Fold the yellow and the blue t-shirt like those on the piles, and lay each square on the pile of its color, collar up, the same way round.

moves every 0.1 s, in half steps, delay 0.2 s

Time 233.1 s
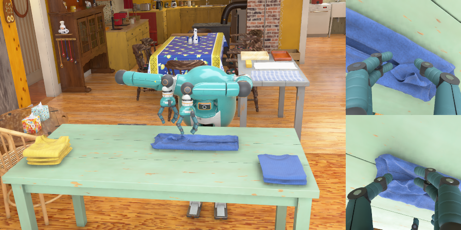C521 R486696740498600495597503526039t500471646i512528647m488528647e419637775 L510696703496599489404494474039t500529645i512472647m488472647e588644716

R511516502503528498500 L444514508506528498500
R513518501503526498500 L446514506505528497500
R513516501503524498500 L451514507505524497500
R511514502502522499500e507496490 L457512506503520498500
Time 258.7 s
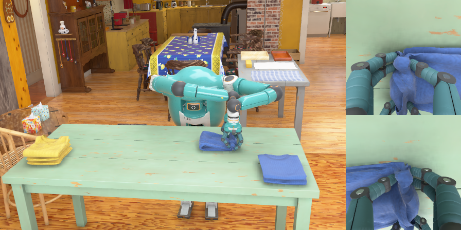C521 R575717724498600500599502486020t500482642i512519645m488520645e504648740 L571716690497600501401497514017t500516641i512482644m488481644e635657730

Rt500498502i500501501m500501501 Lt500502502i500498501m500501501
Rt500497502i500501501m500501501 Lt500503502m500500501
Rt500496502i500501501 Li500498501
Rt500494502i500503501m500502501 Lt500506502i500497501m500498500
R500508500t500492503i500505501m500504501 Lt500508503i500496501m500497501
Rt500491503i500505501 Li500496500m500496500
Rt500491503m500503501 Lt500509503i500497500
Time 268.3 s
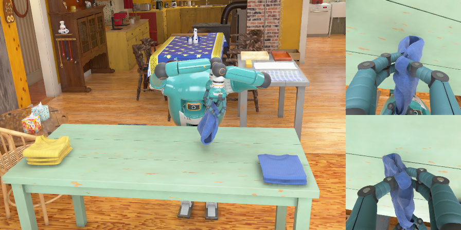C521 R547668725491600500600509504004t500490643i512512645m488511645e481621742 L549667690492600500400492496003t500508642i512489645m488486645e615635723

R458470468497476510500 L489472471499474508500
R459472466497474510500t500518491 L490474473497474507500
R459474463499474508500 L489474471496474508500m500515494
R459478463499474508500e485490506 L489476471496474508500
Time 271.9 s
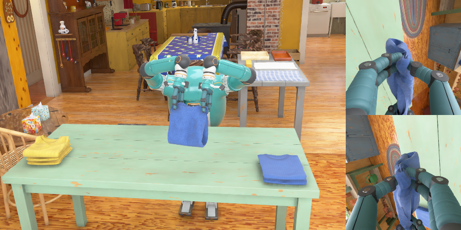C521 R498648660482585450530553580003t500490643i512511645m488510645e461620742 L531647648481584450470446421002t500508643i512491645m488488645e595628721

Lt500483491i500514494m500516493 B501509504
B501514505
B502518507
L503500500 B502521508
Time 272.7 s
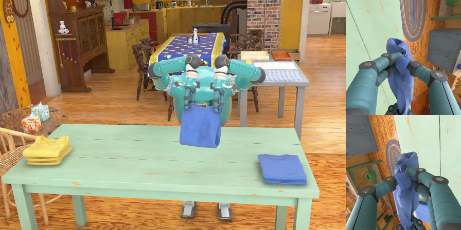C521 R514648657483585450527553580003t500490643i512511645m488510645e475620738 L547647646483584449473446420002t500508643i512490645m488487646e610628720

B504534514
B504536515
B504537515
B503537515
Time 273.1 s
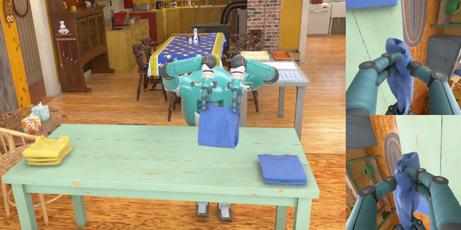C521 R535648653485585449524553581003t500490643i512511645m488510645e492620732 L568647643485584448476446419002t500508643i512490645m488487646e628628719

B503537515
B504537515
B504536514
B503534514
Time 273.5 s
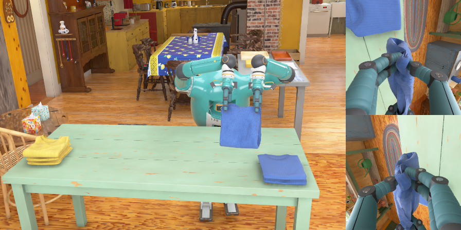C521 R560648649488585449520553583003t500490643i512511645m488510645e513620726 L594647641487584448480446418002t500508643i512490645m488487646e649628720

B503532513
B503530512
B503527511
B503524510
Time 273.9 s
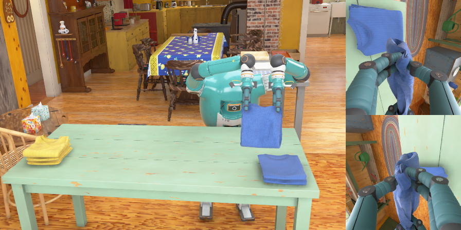C521 R583648646490585448516553583003t500490643i512511645m488510645e533620721 L617647640489584447483446417002t500508643i512490645m488487646e669628721

B502520508
B501517507
B501513505
B501509503
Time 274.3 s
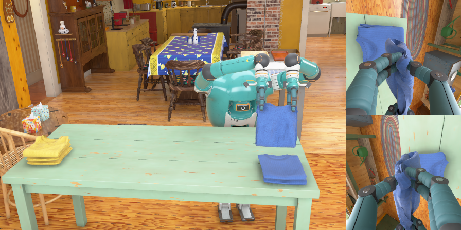C521 R599648645491585448514553584003t500490643i512511645m488510645e547620719 L633647640491584447486446417002t500508643i512490645m488487646e682628723

B501505502
hold
hold
hold
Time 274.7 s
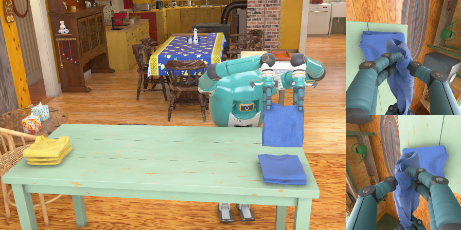C521 R605648645492585448513553584003t500490643i512511645m488510645e552620718 L640647640492584447487446417002t500508643i512490645m488487646e688628724

hold
hold
L500500500
hold
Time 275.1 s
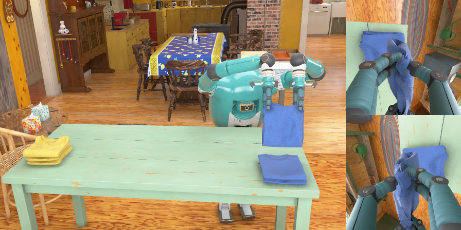C521 R605648645492585448513553584003t500490643i512511645m488510645e552620718 L639647640492584447487446417002t500508643i512490645m488487646e688628724

hold
hold
hold
hold
R499500496 L500500497
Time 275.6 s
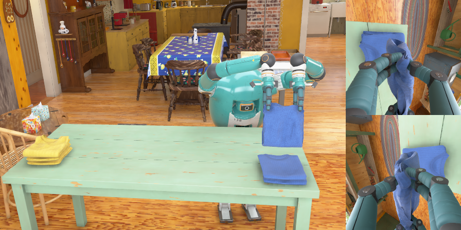C521 R605648645492585448513553584003t500490643i512511645m488510645e552620718 L639647640492584447487446417002t500508643i512490645m488487646e688628724

R499502491 L500502493
R497504490 L499502488
R497502485 L498504484
R496504481498500501500 L497504482498498501500
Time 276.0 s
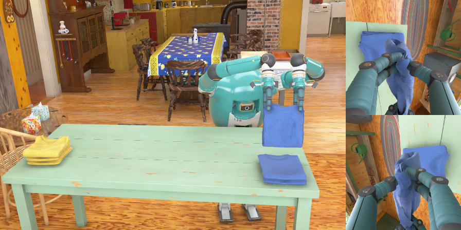C521 R605648644492585448513553584003t500490643i512511645m488510645e553620718 L639647639492584447487446417002t500508643i512490645m488487646e687628723

R495506479 L498506480
R494508475498498501500 L497508475
R495510472 L496510473497500500500
R494512470 L496512471
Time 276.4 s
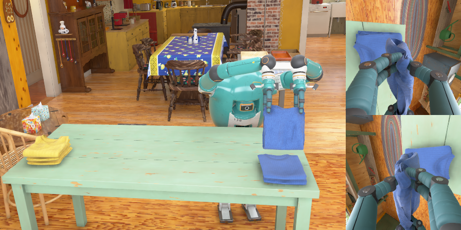C521 R604650640492585447512553584003t500490643i512511645m488510645e555621717 L639648635492584447488446417002t500508643i512490645m488487646e684628722

R495514469497500500500 L496516471
R495516469 L496518471498498501500
R494518470498498501500 L496518471
R496520471498498501500 L498520472497498500500
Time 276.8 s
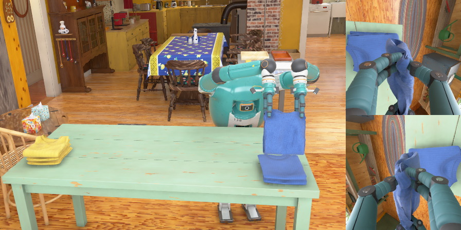C521 R604653633492584446512554583003t500490643i512511645m488510645e558624716 L638651628492584446488445417002t500508643i512490645m488487646e678630720

R495520472497500500500 L496520473
R497520475 L497520475
R495522476498500501500 L497522475
R497526478 L498526477497500500500
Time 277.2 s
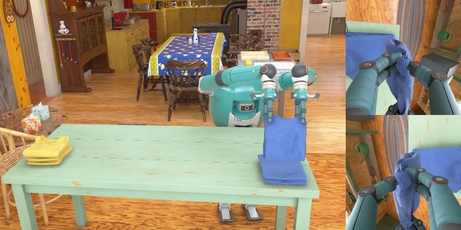C521 R603657626492583445511555583003t500490643i512511645m488510645e563628715 L637656622492583445489444418002t500508643i512490645m488487646e672632718

R495528476497500500500 L498528477
R497530478496500501500 L497530478
R496534481 L497532482498500501500
R497534485 L500534486
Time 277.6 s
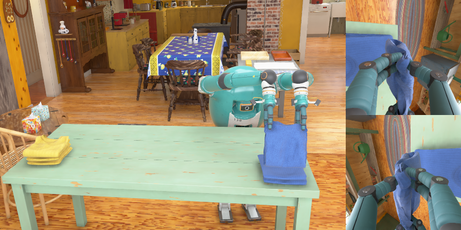C521 R602663621492583444511556582003t500490643i512511645m488510645e567632715 L636662617492582444489443418002t500508643i512490645m488487646e666636717

R501532492 L501532492
R499532498 L500532500
R499530506502500499500 L501530504502500499500
R500532510506500498500 L503532510504500499500
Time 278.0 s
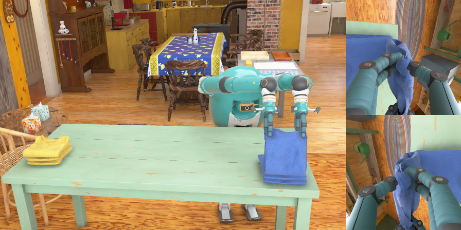C521 R602671619492582444511557582003t500490643i512511645m488510645e567637713 L636669614492582443489443419002t500508643i512490645m488488646e665640715

R500532514509500499500 L502532516507500500500
R503532518509500499500e483502497 L504532519510500500500
R502532520509500499500 L502532520512500499500
R501530522509500499500 L502530520510500497500
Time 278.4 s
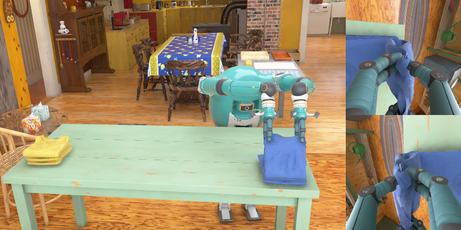C521 R602678621493585448512553584003t500490643i512511645m488510645e563639712 L636676617493584446488446417002t500508643i512490645m488488646e670643715

R501530522512498499500 L502530520509498499500
R501530519512500499500 L504530519510498500500
R503530518509500499500t500518491 L504530519512500499500
R501530519509500499500 L502528520510500497500
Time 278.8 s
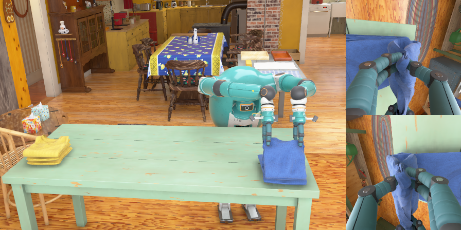C521 R602685626494589454512546588003t500490643i512511645m488510645e559640711 L636683622494588453489453413002t500508643i512490645m488487646e673645715

R499530520510500497500 L502530520509500499500t500483491
R502528520510500497500i500485493m500485493 L502530520509500499500
R502528520509500499500 L503528522512500499500
R502528520512500499500 L503526522512500499500
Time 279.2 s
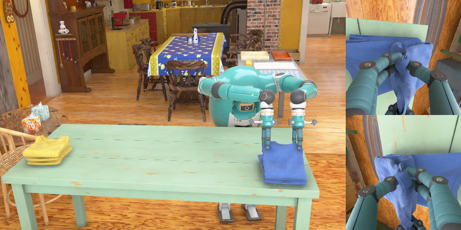C521 R603691631495592461512540591003t500491643i512511645m488510646e557643710 L637690626494591460488459409002t500508643i512490645m488487646e675647715

R502528520512500499500 L502528520512500499500
R502528520512500499500 L504528519510500497500
R499526520512500499500 L502526520510500497500
R501524519510500497500 L501524519512500499500
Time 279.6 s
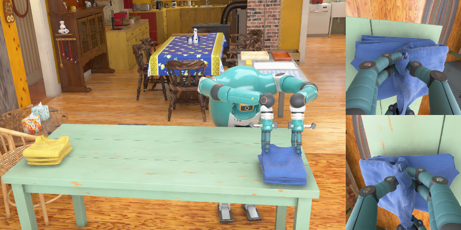C521 R603697636495595468513532594003t500491643i512511645m488510646e556646709 L638696631495594468488467406002t500508643i512490645m488487646e676650715

R502522516510500497500 L503522518512500499500
R502520513510500497500 L503518515510500497500
R502516513509500499500 L504516512510500497500i500515493
R501514512509500499500 L503514510509500499500
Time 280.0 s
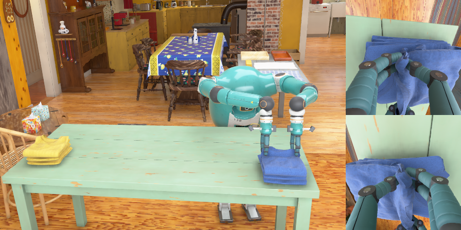C521 R604703640497597476513524596003t500491643i512511645m488510646e555648709 L638701635496597475487475404002t500508643i512490645m488487646e677652714

R501512509507500500500 L501512509507498500500
R500510507504500499500 L500510507
R499508506504500499500 L501508504504500499500
hold
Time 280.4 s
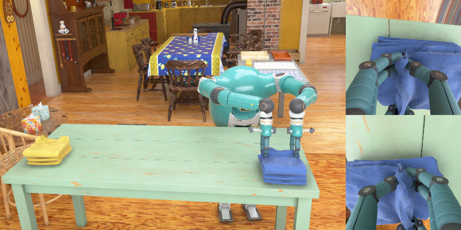C521 R604705642497598481513519597003t500491643i512511645m488510646e556650708 L638704638497598481487481403002t500507643i512490645m488487646e675653714

hold
hold
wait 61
R500502503 L502500503
R501500504503500500500t500514493i500487495m500488495 L502500506504500499500t500487493i500512494m500514494
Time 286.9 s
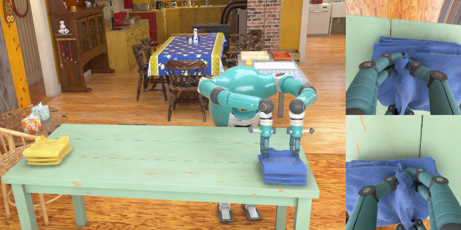C521 R604706643498598483513518598003t500491643i512511645m488510646e556651708 L638704638497598483487482402002t500507643i512490646m488487646e675653714

R501500504504500499500t500504498i500496498m500496498 L502500506t500497499i500504498m500506498
R501500504504500499500t500494502i500504501m500505501 L501498504504500499500t500508502i500495500m500498500
R499500506504500499500t500489502i500509501m500509501 L502498506t500513503i500491501m500494501
R500498507t500490502i500507501m500507501 L500498507504500499500i500493501
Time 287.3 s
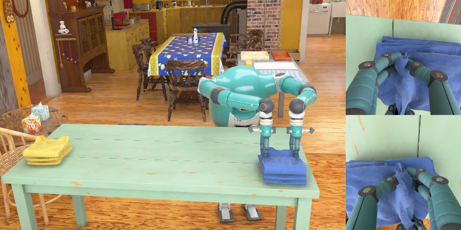C521 R604706644498599485513516598005t500490643i512512646m488512646e556650708 L638704639498599485487484402004t500509643i512489646m488487646e675653714

R502498506504500499500t500487501i500510500m500510500 L502498506t500513501i500490501m500491500
R502498506i500504500m500504500 L501498504503500500500i500496501
R502498506503500500500t500488500i500506500m500506500 L501498504504500499500t500512500i500494500m500493500
R501498504503500500500t500491500 L499500506t500509500i500496500m500497500
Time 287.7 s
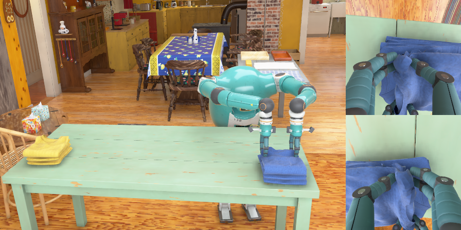C521 R604705645498599488513513598027t500477646i512521647m488521647e556650709 L639704641498599487487487402026t500523646i512480647m488479647e674653714

R501500504503500498500t500491500i500505500m500505500 L499500506502500499500t500510500i500494500m500496500
R502500506503500498500t500492500i500505500m500505500 L502500506504500499500t500508500i500494500m500495500
R502500506504500499500t500493500i500506500m500505500 L502500506t500507500i500494500m500495500
R502500506t500493499i500506500m500506500 L502500506503500500500t500507499i500493500m500494500
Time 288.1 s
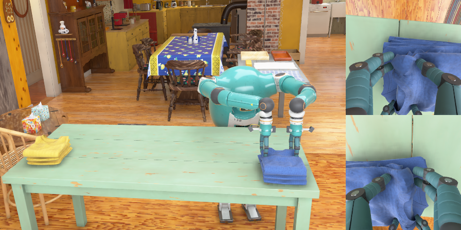C521 R604705646499599490513510599042t500467646i512526647m488526647e556650709 L639703642499599490487490401043t500534646i512474647m488474647e674652714

R502500506503500500500i500505500m500505500 L502500506504500499500
R499500506504500499500t500494499i500506500m500507500 L499500506t500505499i500494500m500494500
R499502506t500496500 L499500506504500499500t500500501
R502502506503500500500t500498501i500506500m500506500e501494502 L502502506i500494500m500494500
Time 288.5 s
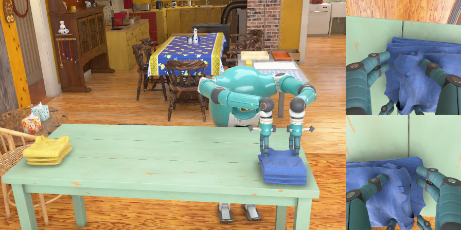C521 R605705648499600492513508599056t500460645i512532647m488532647e556650709 L639703643499600493487492401056t500541645i512467647m488468647e674652714

R502500506503500500500t500501501 L501500504502500499500t500498501
R502498506504500499500t500499501i500506500m500506500 L502500506503500500500t500502500i500494500m500494500
R501500504 L500500507504500499500
R501500504502500499500i500504500 L502500506t500503500m500496500
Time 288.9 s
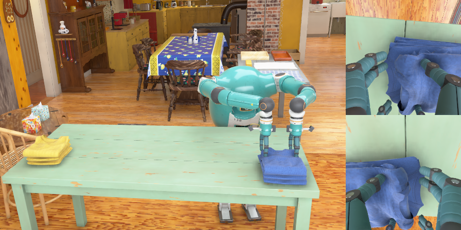C521 R605705649499600495513505599064t500457645i512538647m488538647e556650709 L639703645499600495487495401062t500541646i512462647m488462647e674652714

R501488504502500499500 L501488504
R500474503t500499500m500502500 L501476502t500502500i500498500
R501458504498500501500i500501500 L500458503t500501500m500499500
R501446504496500501500t500498500i500503500m500503500 L500444503496500501500t500502500i500497500m500497500
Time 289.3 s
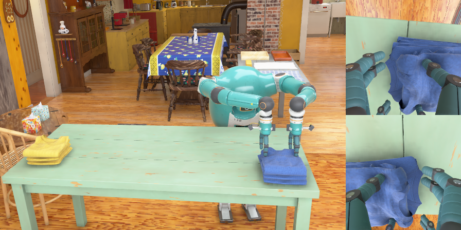C521 R605703650500600496513504599069t500456646i512542647m488542647e556649709 L639702646500600496487496401069t500544646i512458647m488458647e674652714

R499438506493500500500 L501438504491500501500t500501500
R499438506490500503500t500497500i500504500m500503500 L502438506490500503500t500502500i500497500m500496500
R499440508487500502500 L505440507488500501500t500502500
R497440510487500502500t500497500i500503500m500503500e479462508 L506440508487500502500t500503500i500496500m500497500
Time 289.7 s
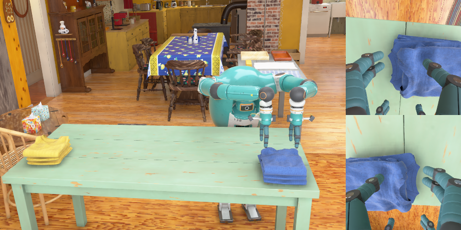C521 R605691651499600492513508599073t500454646i512544647m488544647e555644709 L639689647499600492487492401073t500546646i512456647m488456647e675646715

R495440511487500502500e480460509 L506440508487500502500t500503500
R496440512488500501500t500497500i500504500m500504500e483462510 L509440509487500502500t500504500i500496500m500497500
R495440513488500501500i500503500e485462510 L510440510488500501500m500497500
R493444515488500504500t500497500i500503500m500503500 L511444509490500503500i500497500m500497500
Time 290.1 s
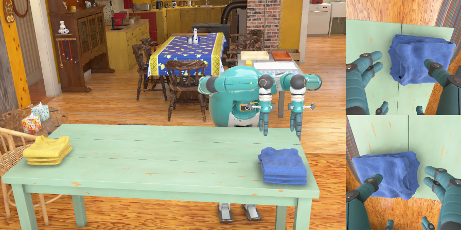C521 R604677653498598481513519597078t500452646i512547647m488547647e550635711 L641676648498598482487481403079t500549646i512452647m488453647e682639718

R494454512490500503500 L509454509490500503500
R497468507493500500500 L506470505t500501500
R498486504 L504486502497500500500
hold
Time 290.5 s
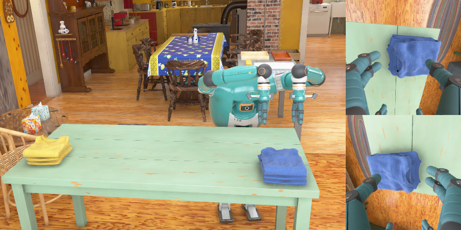C521 R603666656496596473512527595084t500449646i512550647m488550647e547628714 L643664650496596473487473405084t500551646i512450647m488450647e687634721

R500500500
hold
Li500501500
R501504504496500501500 L501506504497502502500
R501510509493498500500t500502500 L503512508492502503500t500499500i500499500
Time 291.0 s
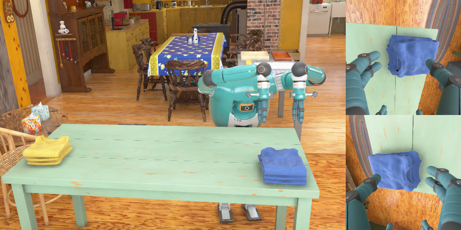C521 R603665656496596473513528595085t500448646i512550647m488550647e546627714 L643663650497596473487473405085t500551646i512449647m488450647e688633721

R500516514488498501500i500499500m500499500 L505518514487502502500t500495500i500502500m500503500
R499522520482498503500t500503500i500497500m500497500 L505522518483504504500t500497500
R500528524478498503500t500506500 L508530521481506504500t500495500i500503500m500503500
R502532528477496502500t500502500 L507534524476506505500t500489500i500509500m500509500
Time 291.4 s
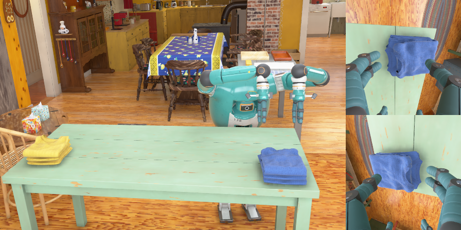C521 R603667658496594465511535593083t500450646i512550647m488550647e542628714 L644666652495594466486465407081t500549646i512450647m488451647e694635723

R503534525475496503500t500503500i500497500m500498500 L506538523475506506500t500501500i500501500m500501500
R502534523475496503500t500509500i500491500m500492500 L506538523476508507500t500494500i500506500m500507500
R503534522475496503500t500498500i500499500m500500499 L507538520477508506500t500503500i500500499m500499500
R503536518475496503500t500506500i500494500m500494500 L504538517476506505500t500500499i500502500m500501500
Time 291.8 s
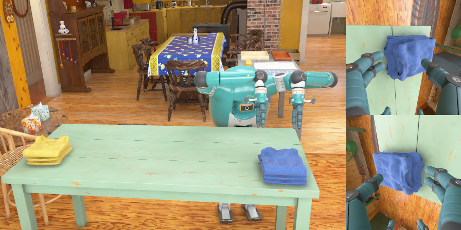C521 R603674664495585448508552585076t500454646i512547647m488547647e535629714 L645674657490586449484448416071t500544646i512455647m488456647e708640729

R503536515475496503500t500498500i500500499m500499500e494504499 L502538513475506506500t500501500
R502538513475496503500t500502500i500497500m500497500 L504538512475508506500
R503536510475496503500t500504499i500496499m500496499 L503538510476506507500t500495500i500504500m500504500
R501540509477496502500t500503500i500497500m500497500 L501542509476504507500t500497500i500503500m500503500
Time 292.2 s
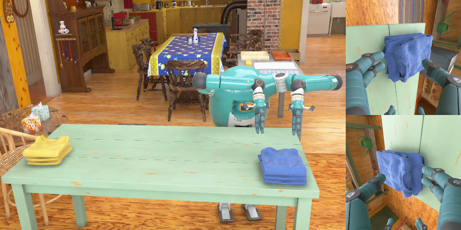C521 R603682667496573432505568573068t500457646i512542647m488542647e532631714 L646682660483574435482432429070t500544645i512457647m488457647e718646736

R502540506476496500500t500505499i500496500m500496500 L500542507476504507500t500495500i500503500m500504500
R503540505474496501500t500512498i500491499m500491499e504516492 L499540506476506507500t500488499i500509499m500509499e521530519
R503542505474496501500t500503500i500498500m500498500e516530488 L497540507476506507500t500499500i500501500m500501500e517532517
R505540504474496501500t500509499i500492499m500492499 L497540507477504509500t500492499i500507499m500507499
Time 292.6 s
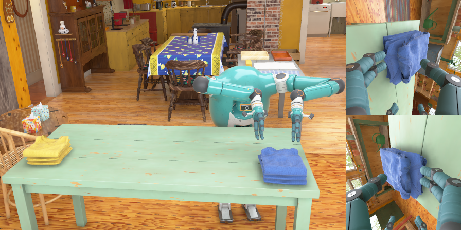C521 R604690669498559419502581559060t500461645i512538646m488539647e533635712 L646690662477559423484419443063t500540646i512460647m488460647e725653741

R504536502477496502500t500497501i500501501m500500501 L498536504477504509500t500501500i500501500m500501500
R504534502481496501500t500498501i500500501m500499501 L495534503480504507500i500501500m500501500
R504524502486498500500 L490524503485504503500i500501500m500500501e505570511
R501516502490498500500 L496516501490502503500e504594519
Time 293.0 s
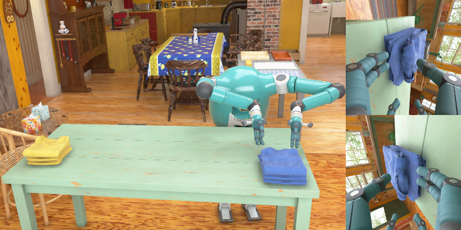C521 R605698669500543410500590543049t500467645i512533646m488533646e537642710 L645699663471544415487410458051t500534645i512465646m488466646e728662745

R500508500 L504510499i500501500m500501500e503568518
L504502499e501526509
hold
L500500500
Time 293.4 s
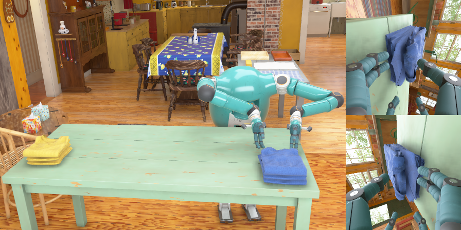C521 R605701669502538407500593538052t500465646i512534647m488534647e539646709 L645701663469538413488407464052t500535645i512466646m488466647e729677748

hold
hold
R494498499501496502500 L505498497502504499500
R489494498503492500500 L511494495503508498500
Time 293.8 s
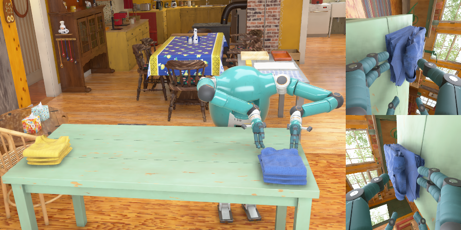C521 R605701669502538407500593538052t500465646i512534647m488534647e539646709 L645701663470538412488407464052t500535645i512466646m488466647e729678749

R479490495504486502500 L517492490503514498500
R473490492506480501500t500501500i500499500 L522490487505520497500t500499500m500501500
R470490489508478501500 L526490482508524497500m500501500
R468490486508476501500 L525490477508526497500m500501500
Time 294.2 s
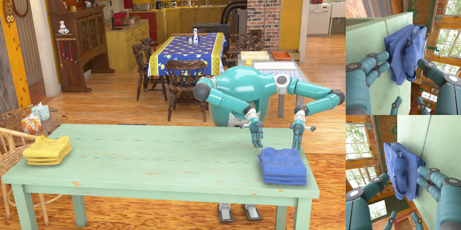C521 R602700669509540409495592540052t500465646i512534647m488534647e533643710 L647700661463540416483408464052t500535645i512466646m488466647e731674751

R470492482507474503500 L522492475507526495500m500499500
R473494482507474503500m500499500 L519494475507526495500m500501500e493430490
R478496483507478503500 L514496478508522497500i500501500m500501500
R487496485506482501500 L512494482505516497500m500501500
